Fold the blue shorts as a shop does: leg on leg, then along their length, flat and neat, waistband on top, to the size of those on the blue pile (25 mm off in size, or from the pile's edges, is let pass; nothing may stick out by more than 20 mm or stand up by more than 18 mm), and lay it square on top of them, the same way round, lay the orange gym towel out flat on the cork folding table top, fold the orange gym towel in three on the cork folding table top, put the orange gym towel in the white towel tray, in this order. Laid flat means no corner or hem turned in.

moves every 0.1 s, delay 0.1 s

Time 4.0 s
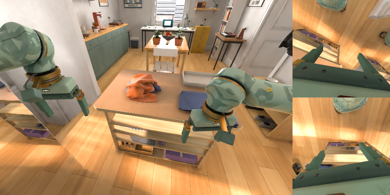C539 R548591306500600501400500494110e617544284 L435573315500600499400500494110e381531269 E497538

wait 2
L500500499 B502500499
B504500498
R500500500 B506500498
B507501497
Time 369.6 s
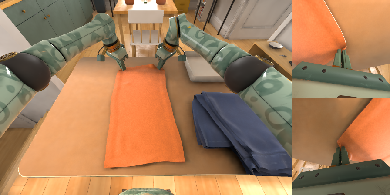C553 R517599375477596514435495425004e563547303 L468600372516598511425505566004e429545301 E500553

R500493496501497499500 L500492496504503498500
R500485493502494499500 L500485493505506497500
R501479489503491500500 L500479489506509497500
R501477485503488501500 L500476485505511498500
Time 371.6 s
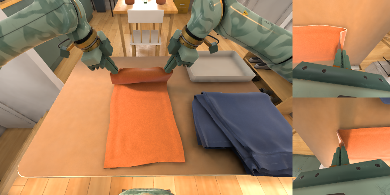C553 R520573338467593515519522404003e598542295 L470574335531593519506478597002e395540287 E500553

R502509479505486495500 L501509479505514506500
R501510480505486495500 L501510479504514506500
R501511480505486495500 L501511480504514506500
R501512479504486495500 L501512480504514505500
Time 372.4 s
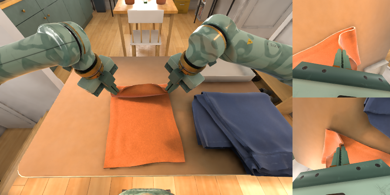C553 R521583320475595517560529426003e604544291 L472584317523595520550471582002e392545284 E500553

R501516483502490495500 L501516484502509505500
R501512487502493496500 L501512488501507504500
R501508492501495498500 L500508492501505502500
R501504496 L500503496501503501500
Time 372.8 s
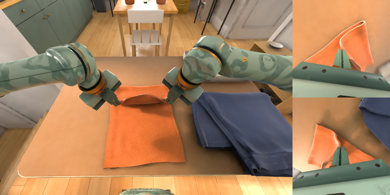C553 R522590314479596517572527436003e604545291 L472591310518596520563473573002e392548284 E500553

hold
hold
L500500499
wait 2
R500499499501500499500
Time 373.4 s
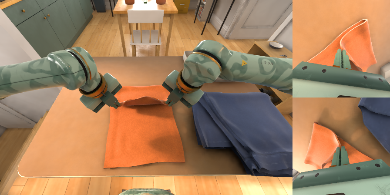C553 R522591313479596517574527438003e605545291 L472592309518596520565473571002e392549284 E500553

R500500498502500499500 L499500498501500501500
R501500497502500499500 L499500496502500502500
R502500496503500499500 L499500496503499502500
R502500496504500498500 L498500496503499502500
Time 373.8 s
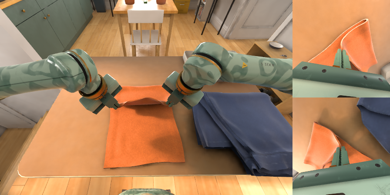C553 R522591312480596520574528438003e605545291 L472592308516596522565473571002e392548284 E500553

R502501495503501498500 L498501495503500502500
R502501495503501498500 L498501495503500502500
R502501496503500498500 L499500496503500502500
R502500497502500499500 L499500497
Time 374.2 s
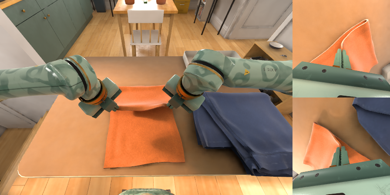C553 R523592310483595525574529439003e605544291 L471593306513596526565471570002e392548284 E500553

R501500498501500499500 L499500498501500501500
hold
L499500499
hold
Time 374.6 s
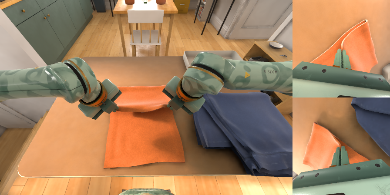C553 R523592310484595526575529440003e604544291 L471593306512595528566471570002e393548284 E500553

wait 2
R500501499 L499501499
R500503499 L499503499
R500505499 L499505499500500500500
R500506499499500501500 L499506499
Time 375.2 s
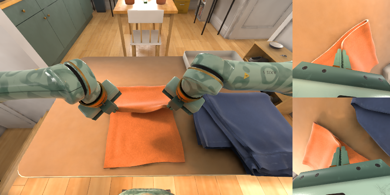C553 R523592310484595526575529440003e604545291 L471594306513595528566471570002e392548284 E500553

R499507499 L498507499499500499500
R499507499 L498506499
R499505499 L499504499
R500502499499500500500 L499503499
